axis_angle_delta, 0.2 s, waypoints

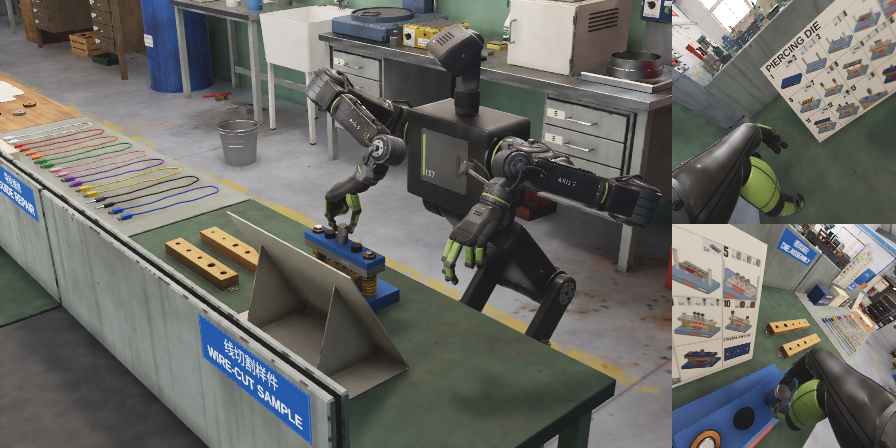R 438 3 171, 1 -1 -100, 54 -84 1, 12, tips 15 27 124, 15 63 125, 7 45 62, -10 44 56, -22 42 51. L 439 396 209, 0 0 -100, -100 -1 0, 68, tips 15 -5 124, 24 -88 126, 6 -89 125, -10 -40 66, -21 -39 59. Base. Camera 1504 1343 939, -56 -72 -41, -78 63 -3

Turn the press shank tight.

right position: 0.0 -0.1 0.1; rotation: -0.01 0.01 1.00 6.5; gripper: 1.3; thumb: 0.0 -0.2 0.0; index: 0.0 0.2 0.0; middle: 0.0 0.0 0.0; ring: 0.0 0.0 0.0; little: 0.0 0.0 0.0
left position: 0.0 0.0 0.0; rotation: 0.92 0.32 0.22 0.1; gripper: 6.8; thumb: 0.0 0.1 0.0; index: 0.0 -0.1 0.0; middle: 0.0 0.0 0.0; ring: 0.0 0.0 0.0; little: 0.0 0.0 0.0
base: 0.0 0.0 0.0
